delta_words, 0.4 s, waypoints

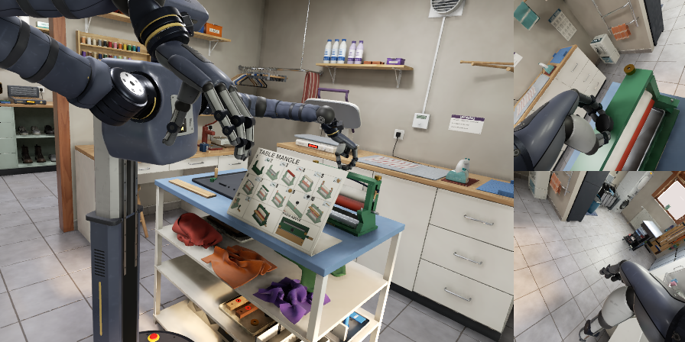R -65 82 463, 0 100 0, 96 0 -27, 96, tips 15 -12 123, 21 106 124, 4 106 125, -13 107 122, -28 104 102. L 381 263 1279, 2 100 1, -98 2 -20, 26, tips 17 -28 124, 24 -70 125, 6 -67 124, -10 -40 58, -21 -40 53. Base. Camera 499, 2 24 97, 100 -10 0

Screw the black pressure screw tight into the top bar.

R right 1 tipaway 0t500500500 L right 3 cw 22 close 16t504460481i497522493m500516493r499499499l500498498 B500500500
